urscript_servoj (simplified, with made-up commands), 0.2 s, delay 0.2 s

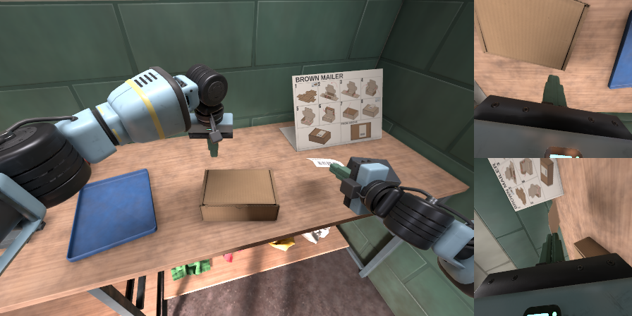R joints 52 60 -43 127 8 -49 -26, 558 -259 165, 93 21 -30, -31 1 -95, 0. L joints 110 10 -81 61 78 -92 51, 630 67 163, 14 1 -99, -2 100 0, 0. Torso joints 451. Base. Head 0 40. Camera 172 0 526, 77 0 -64, 0 -100 0
right: servoj([0.9046, 1.0511, -0.7437, 2.2238, 0.1426, -0.8468, -0.4506])
right: rq_move(255)
left: servoj([1.9155, 0.1757, -1.4131, 1.0565, 1.3599, -1.6037, 0.8828])
left: rq_move(255)
set_torso([0.451])
set_base([0.000, 0.000, 0.0000])
set_head([0.0014, 0.6987])

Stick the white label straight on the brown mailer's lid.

right: servoj([1.0065, 0.7860, -0.8767, 2.2376, 0.0399, -1.0713, -0.4991])
right: rq_move(254)
left: servoj([1.9142, 0.1758, -1.4133, 1.0567, 1.3599, -1.6026, 0.8830])
set_head([0.0027, 0.6986])
